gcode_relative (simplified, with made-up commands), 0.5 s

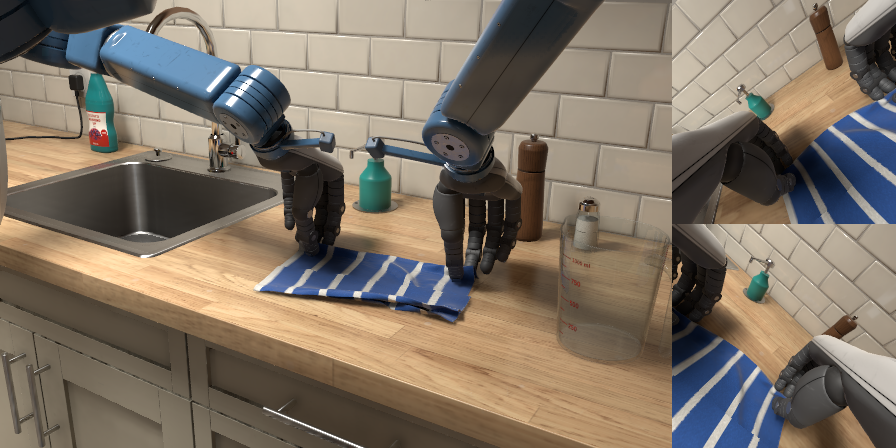R 695 -378 932, 4 0 -100, 97 23 4, 9, tips 21 51 176, 30 83 178, 6 79 178, -18 80 173, -39 85 155. L 660 -149 931, 4 0 -100, -99 -10 -4, 11, tips 20 -51 176, 29 -86 178, 5 -80 178, -18 -79 173, -39 -81 155. Camera -228 -779 1347, 78 52 -33, 56 -83 0

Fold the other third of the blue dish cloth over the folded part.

T1 G91 G1 X-3.2 Y-1.0 Z0.1 A0.2 B-1.0 C0.0 S0.0
T1 M100 (thumb) 0.0 4.4 -0.3
T1 M100 (index) 0.0 -6.9 0.3
T1 M100 (middle) 0.0 -7.0 -0.1
T1 M100 (ring) 0.0 -7.4 0.1
T1 M100 (little) -0.2 -7.3 0.0
T2 G91 G1 X-3.9 Y0.0 Z0.4 A0.3 B-0.4 C0.0 S0.1
T2 M100 (thumb) -0.6 -7.6 0.5
T2 M100 (index) 1.0 6.8 1.1
T2 M100 (middle) 0.0 8.4 0.3
T2 M100 (ring) 0.0 5.6 0.1
T2 M100 (little) -0.2 5.9 0.1
